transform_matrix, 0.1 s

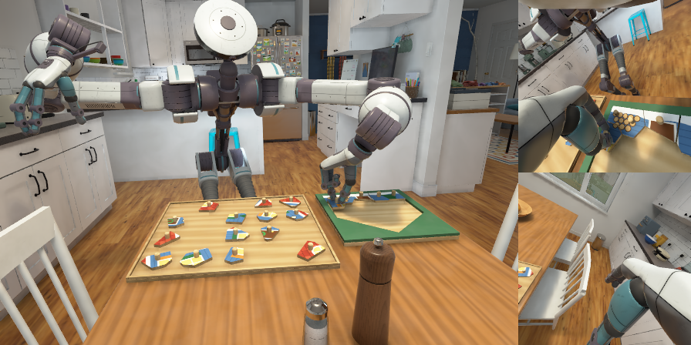R 519 -537 313, 0 0 -100, 82 -57 0, 119, tips 21 -14 152, 30 130 154, 6 130 155. L 689 198 50, -1 1 -100, 86 50 0, 0, tips 21 -42 153, 25 -70 155, 9 -56 79. Base. Camera 1424 -269 407, -91 28 -31, 30 95 -4
right matrix: 0.569 0.823 0.002 0.519 0.823 -0.569 0.004 -0.537 0.004 -0.001 -1.000 0.313; gripper: 0.119; thumb: 0.021 -0.014 0.152; index: 0.030 0.130 0.154; middle: 0.006 0.130 0.155
left matrix: -0.502 0.865 -0.008 0.689 0.865 0.502 0.008 0.198 0.011 -0.003 -1.000 0.050; gripper: 0.000; thumb: 0.021 -0.042 0.153; index: 0.025 -0.070 0.155; middle: 0.009 -0.056 0.079
base: 0.000 0.000 0.000

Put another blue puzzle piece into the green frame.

left matrix: -0.502 0.865 -0.008 0.689 0.865 0.502 0.007 0.198 0.010 -0.003 -1.000 0.046; thumb: 0.022 -0.052 0.150; index: 0.026 -0.061 0.152
